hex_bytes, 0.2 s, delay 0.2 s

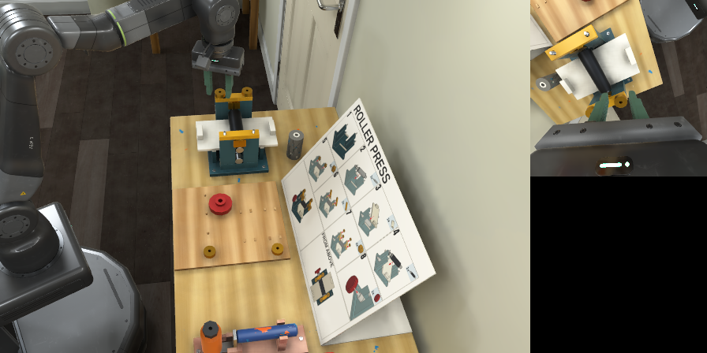R -73 771 894, 0 100 0, -98 0 20, 36. Base. Camera 937, 4 77 63, 100 -5 0

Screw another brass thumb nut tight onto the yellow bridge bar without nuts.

9F28347FF7FF7FA435AB5800800800
